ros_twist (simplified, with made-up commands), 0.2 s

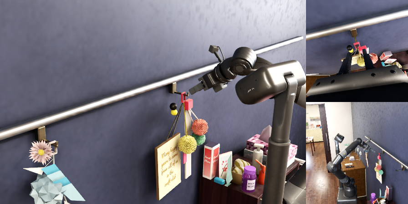R 370 -15 484, 81 6 -59, 13 -99 9, 35. Camera -598 1017 908, 72 -62 -32, -65 -76 1

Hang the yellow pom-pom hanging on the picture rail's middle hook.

twist: {linear: {x: -0.096, y: -0.005, z: 0.069}, angular: {x: 0.00, y: 0.00, z: 0.00}}
gripper: {position: 0.035}
